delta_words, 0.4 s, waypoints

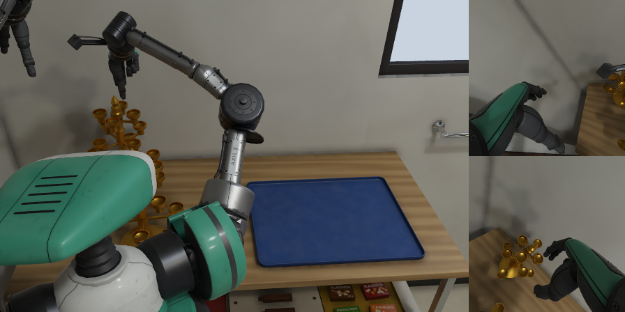R -296 558 1090, 1 100 1, -27 -1 96, 60, tips 15 9 124, 24 84 125, 7 84 125, -10 40 66, -21 39 60. L -440 380 861, -9 99 8, 75 12 -65, 96, tips 15 12 123, 21 -106 124, 4 -106 125, -13 -107 122, -28 -104 102. Base. Camera 967, 1 58 81, 100 -1 0

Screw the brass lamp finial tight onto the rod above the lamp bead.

done
